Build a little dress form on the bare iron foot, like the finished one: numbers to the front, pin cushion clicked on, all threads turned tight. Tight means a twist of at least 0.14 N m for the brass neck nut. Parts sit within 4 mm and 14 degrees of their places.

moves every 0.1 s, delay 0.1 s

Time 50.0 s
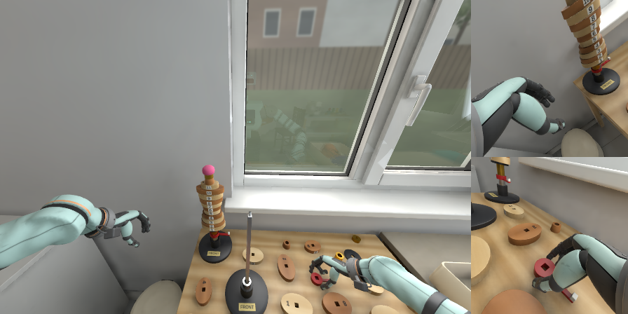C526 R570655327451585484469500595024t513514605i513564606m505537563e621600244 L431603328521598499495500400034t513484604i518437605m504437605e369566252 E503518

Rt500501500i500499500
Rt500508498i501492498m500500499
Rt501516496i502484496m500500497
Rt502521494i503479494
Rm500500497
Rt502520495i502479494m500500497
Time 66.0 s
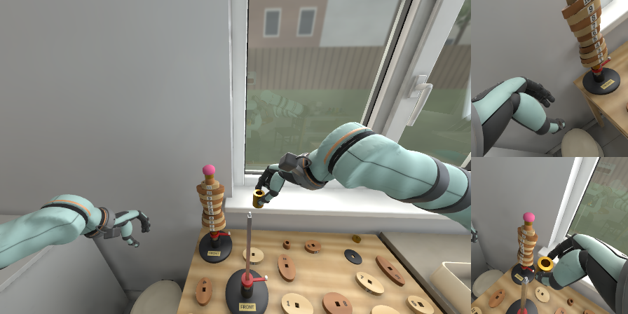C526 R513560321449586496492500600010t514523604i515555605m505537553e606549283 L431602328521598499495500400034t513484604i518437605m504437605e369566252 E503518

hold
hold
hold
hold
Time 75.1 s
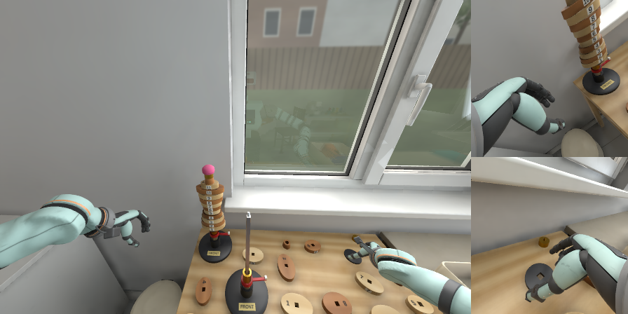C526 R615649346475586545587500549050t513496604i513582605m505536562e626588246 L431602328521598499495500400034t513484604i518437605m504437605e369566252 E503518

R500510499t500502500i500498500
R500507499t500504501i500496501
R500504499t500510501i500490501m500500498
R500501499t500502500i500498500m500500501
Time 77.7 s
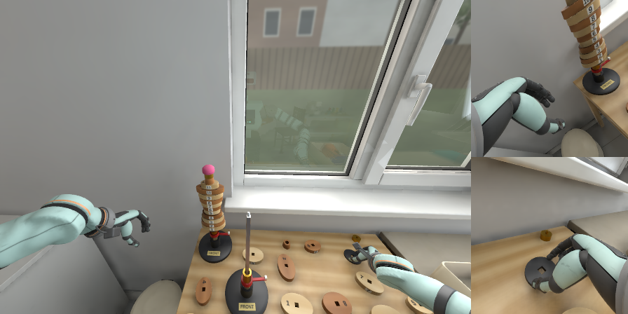C526 R615654345474586545587500550026t513512605i513565605m505537557e625591246 L431602328521598499495500400034t513484604i518437605m504437605e369566252 E503518

R500498499
R500497499m500500498
R500494499m500501498
R500491499
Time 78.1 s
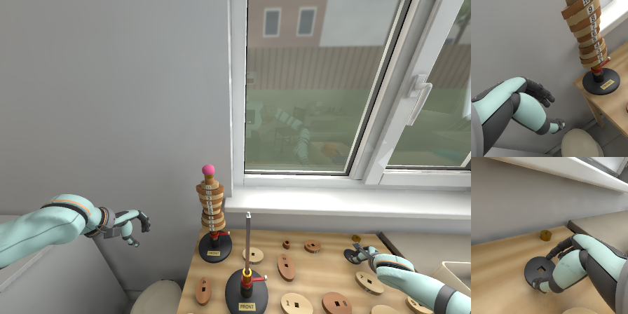C526 R615654345474586544587500550026t513512605i514565606m505537554e625591246 L431602328521598499495500400034t513484604i518437605m504437605e369566252 E503518

R499485499500499500500
R497478500500498500500
R491472500501496500500t501515498i501485497
R484469499501493500500t501519497i501482496
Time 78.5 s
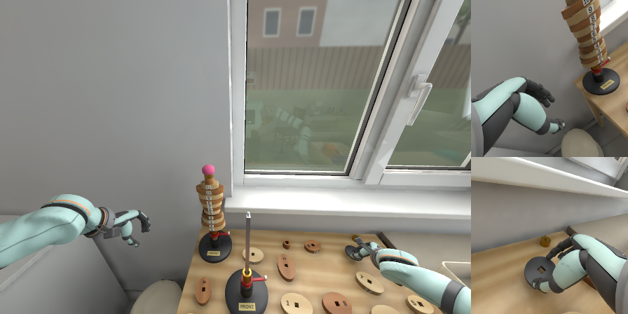C526 R614647345474586544586500552027t513512605i514565606m505538553e626588246 L431602328521598499495500400034t513484604i518437605m504437605e369566252 E503518

R476466499500490500500t502522496i502479495e506479503
R469464499500488500500t502525494i502476493e505478505
R464464498500487500500t503528493i503473492
R461464497500485501500t503530491i503470490
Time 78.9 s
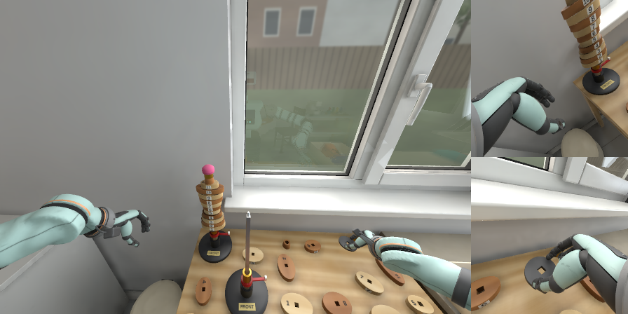C526 R603632345467586540577499564027t512512605i513565606m505538553e629579246 L431602328521598499495500400034t513484604i518437605m504437605e369566252 E503518

R460465495500484501500
R460465494500483500500
R460465493500482500500
R461465492500482501500
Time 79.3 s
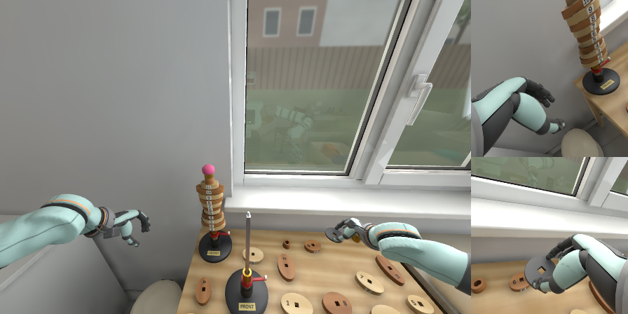C526 R585618343459586531559499581026t512512605i514565606m505538553e630572248 L431602328521598499495500400034t513484604i518437605m504437605e369566252 E503518

R461465491500482501500
R461466490500481500500
R462466489500481500500
R462466488500482501500
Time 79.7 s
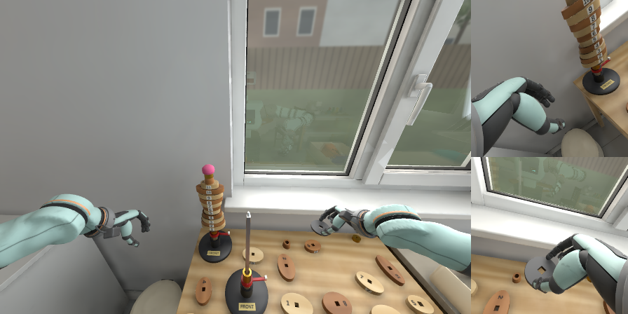C526 R568604339452586518535499594026t512512604i514565606m505538553e630566251 L431602328521598499495500400034t513484604i518437605m504437605e369566252 E503518

R462465487500482501500
R462464488500481500500
R461464488500482500500
R461464488500482501500
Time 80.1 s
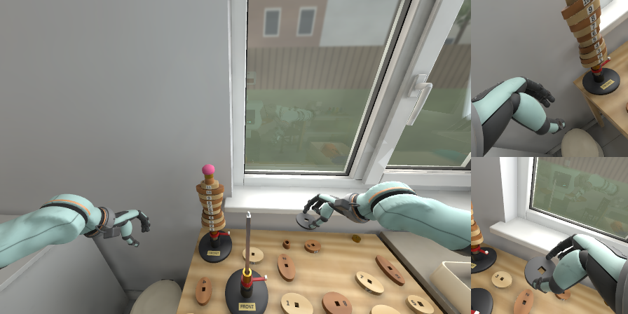C526 R551589333450586505508500600026t512512604i514565606m505538553e627561257 L431602328521598499495500400034t513484604i518437605m504437605e369566252 E503518

R462464488500483501500
R462464488500484501500
R463464488500485501500
R466466488500487500500
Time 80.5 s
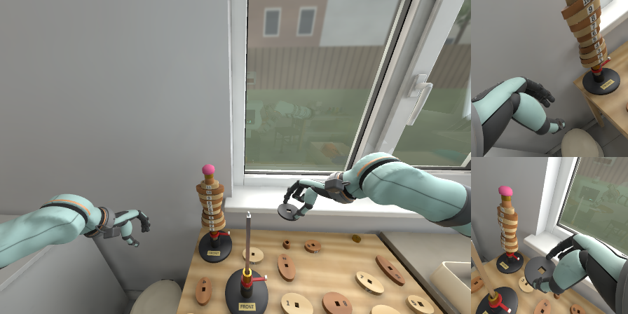C526 R534574328449586492483500599026t512512604i514565606m505538553e622557267 L431602328521598499495500400034t513484604i518437605m504437605e369566252 E503518

R470470490500490500500
R474474492500492501500
R480479493500494501500
R486484494500495500500
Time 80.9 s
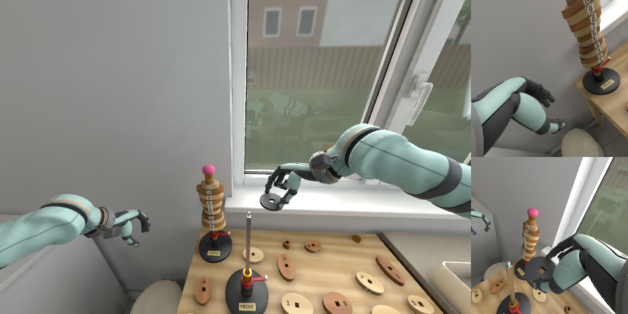C526 R522562324451586484469500595026t512512604i514565606m505538553e614552276 L431602328521598499495500400034t513484604i518437605m504437605e369566251 E503518

R493491496
R498496498
R501498499500500501500
hold
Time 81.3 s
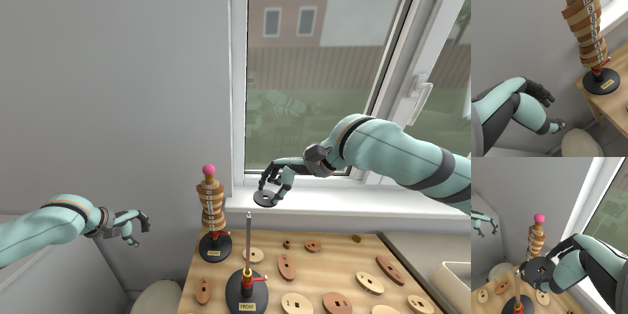C526 R519559323452586482466500594026t512512604i514565606m505538553e611550279 L431602328521598499495500400034t513484604i518437605m504437605e369566251 E503518

R500499498
R493499494500501500500
R486500491500502500500
R482502489500503500500
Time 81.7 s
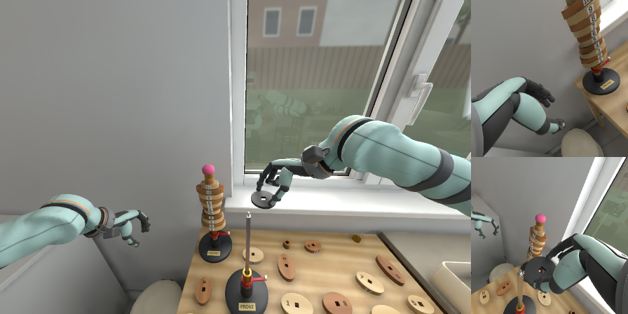C526 R516560322451586483467500594026t512512604i514565606m505538553e610549279 L431602328521598499495500400034t513484604i518437605m504437605e369566251 E503518

R481503488
R486503490500502500500
R492504494
R497504497
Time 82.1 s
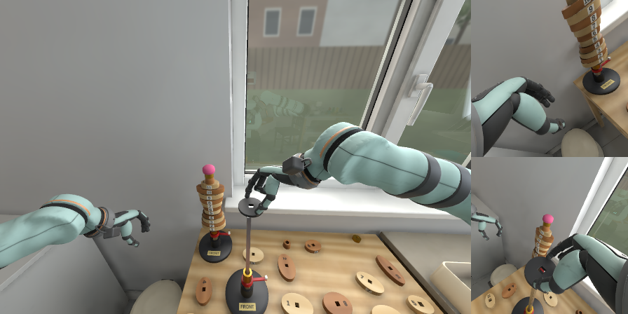C526 R509562318451586484470500595026t512512604i514565606m505538553e607548282 L431602328521598499495500400034t513484604i518437605m504437605e369566251 E503518

R500505498
R501507498
R501508499
R501510499
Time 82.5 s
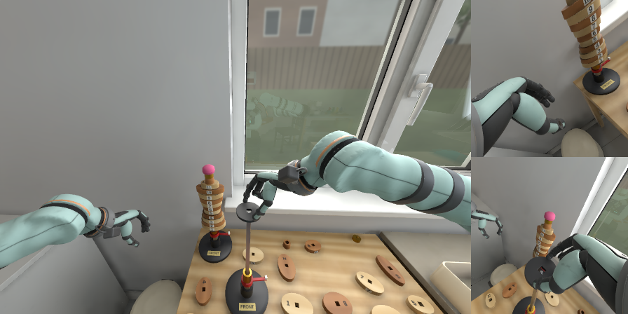C526 R509565317451586484470500595026t512512604i514565606m505538553e606549283 L431602328521598499495500400034t513484604i518437605m504437605e369566251 E503518

R501510499
R501505498
R501501498
hold
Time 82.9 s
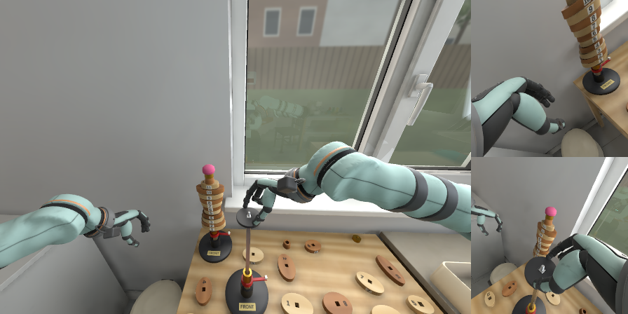C526 R509569317451586484470500595026t512512604i514565606m505538553e607552283 L431602328521598499495500400034t513484604i518437605m504437605e369566251 E503518

hold
hold
hold
R502498499
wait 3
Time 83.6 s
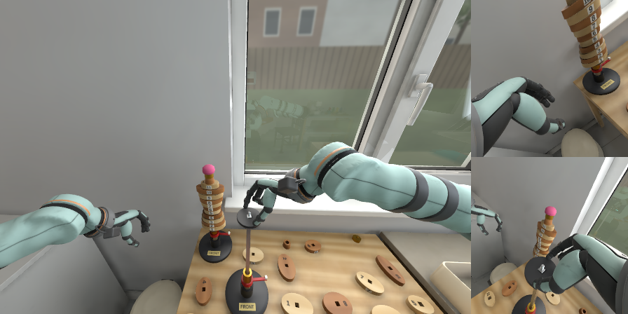C526 R509569317451586484470500595026t512512604i514565606m505538553e607552283 L431602328521598499495500400034t513484604i518437605m504437605e369566251 E503518

R501511498
R501526498
R501534498
R501537498
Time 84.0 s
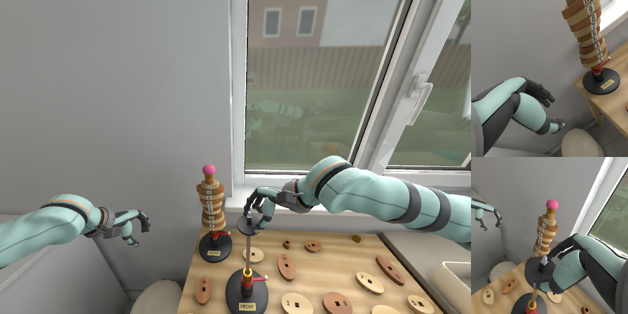C526 R509577317451586484470500595026t512512604i514565606m505538553e608556282 L431602328521598499495500400034t513484604i518437605m504437605e369566252 E503518

R501538498
R501539498
R500539497
R500539497
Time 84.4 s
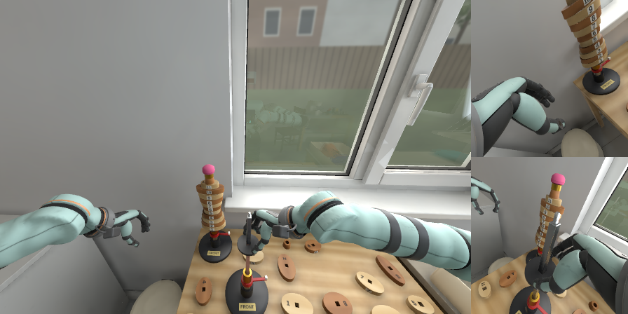C526 R509597317451586484470500595026t511512604i514565606m505538553e609571280 L431602328521598499495500400034t513484604i518437605m504437605e369566251 E503518

R501539497
R500539496
R500536496
R500532496
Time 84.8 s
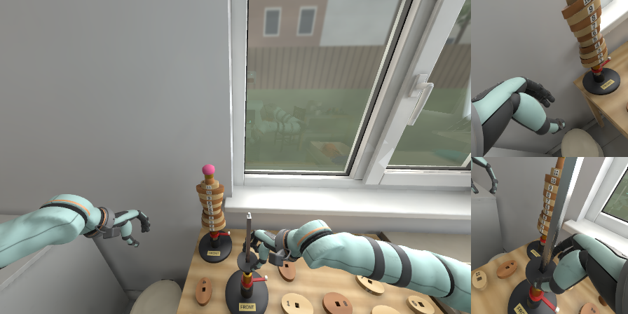C526 R509612317451586484470500595026t511514604i514567606m505538553e608580277 L431602328521598499495500400034t513484604i518437605m504437605e369566251 E503518

R500526496
R500520496t504527493i503469490
R500510496t503517497i501478496m500500502
Rt502497502i499499501m500499506
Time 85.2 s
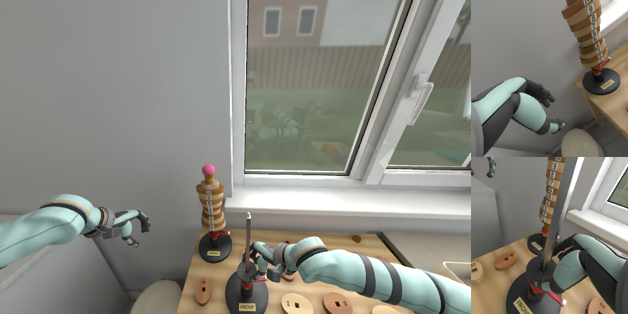C526 R509623316451586485470500596025t510515604i514568606m505538553e608588274 L431602328521598499495500400034t513484604i518437605m504437605e369566251 E503518

Rt503484501i499513500m500500507
R500499498t503479500i500515499m500500505
Rt501481499i500516498m500500504
Rt500491499i500507499
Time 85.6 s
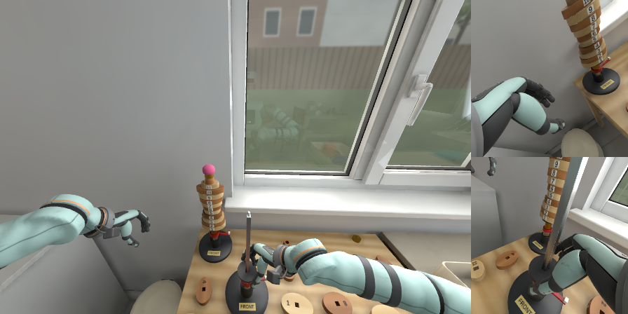C526 R509623316451586484470500595046t513500605i513581606m505537560e608589275 L431602328521598499495500400034t513484604i518437605m504437605e369566252 E503518

Ri500501500
Rt500501500m500500501
Ri500498500
hold
hold
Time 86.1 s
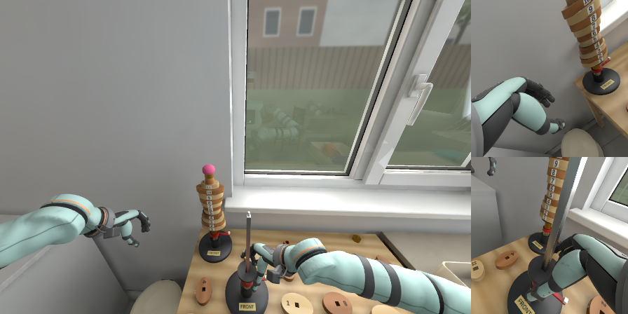C526 R509623316451586484470500595052t513495605i513584606m505537562e608589274 L431602328521598499495500400034t513484604i518437605m504437605e369566252 E503518

hold
hold
R507487500t500499500i500501500
R517480501500501500500
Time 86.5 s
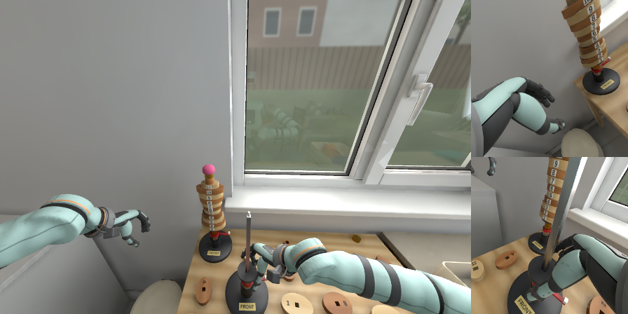C526 R509623316451586484470501595052t513496605i513583605m505537562e608589274 L431602328521598499495500400034t513484604i518437605m504437605e369566252 E503518

R530496499500505500500
R542519496500509500500
R547532494500512500500
R547537492500514500500
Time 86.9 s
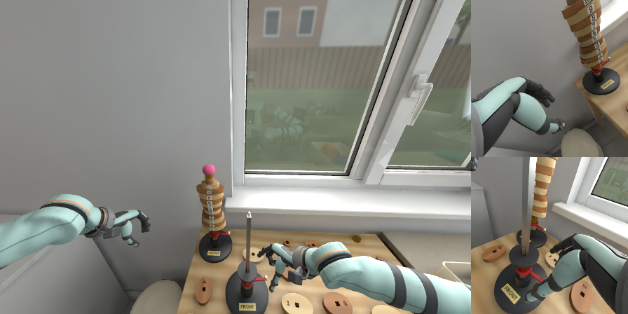C526 R524625316450586489480500598053t513495605i513584605m505537562e616585267 L431602328521598499495500400034t513484604i518437605m504437605e369566252 E503518

R544539487500514500500
R540538483501513500500
R531530482501511500500
R522522484500508499500
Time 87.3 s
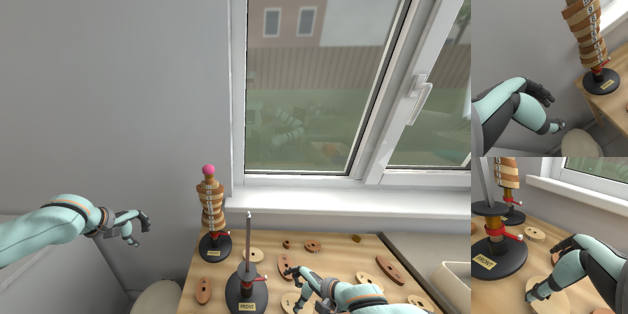C526 R542642311448585500500500600053t513494605i513584605m505537562e625591247 L431602328521598499495500400034t513484604i518437605m504437605e369566252 E503518

R511512491
R503503497
R500499499500500500500
hold
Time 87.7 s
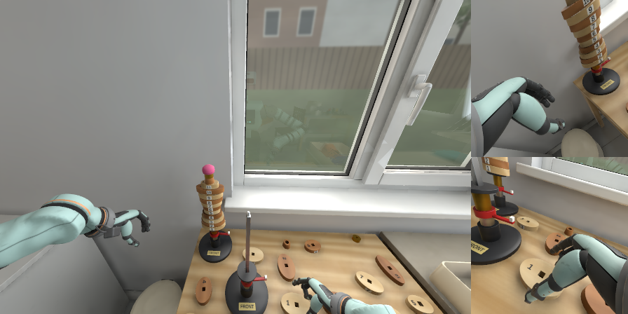C526 R546647308449586502505500600053t513494605i513584605m505537562e626594240 L431602328521598499495500400034t513484604i518437605m504437605e369566252 E503518

hold
Ri501501500m500500504
Rt500498500i502502500m499501518
Rt500496499i504504499m498519535
Rt500496499i504504499m498546537
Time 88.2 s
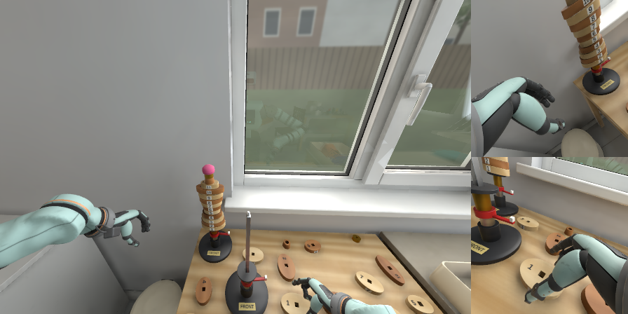C526 R546647308449586502505500600054t513494605i514585605m505536568e626593240 L431602328521598499495500400034t513484604i518437605m504437605e369566252 E503518

Rt500497499m499545524
Rm500534508
Rm500517500
hold
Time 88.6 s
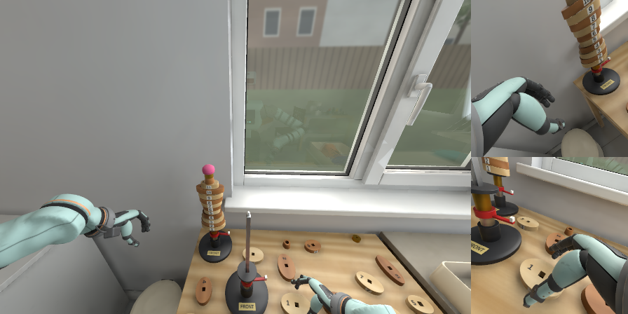C526 R546647308449586502505500600080t513490603i517588605m503581606e626593240 L431602328521598499495500400034t513484604i518437605m504437605e369566252 E503518

hold
R500501500t500505501i500498500m500498500
R499504500t500506501i500495501m500495500
R499505499i500496500m500495500
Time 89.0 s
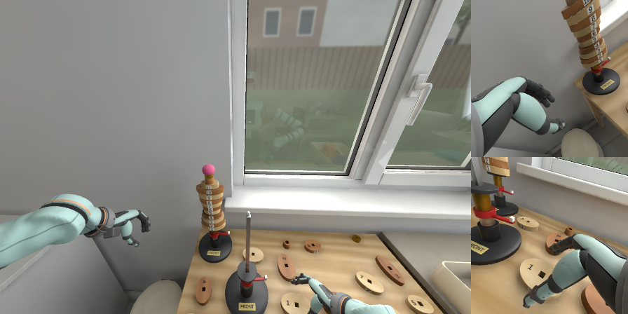C526 R546647308449586502505500600080t513491604i517587605m503589605e626594240 L431602328521598499495500400034t513484604i518437605m504437605e369566252 E503518

R500506499t500505501i500501500m500499500
R500509499t500511501i500499500m500498500
R500511499t500505500i501502498m500495500
R500508499
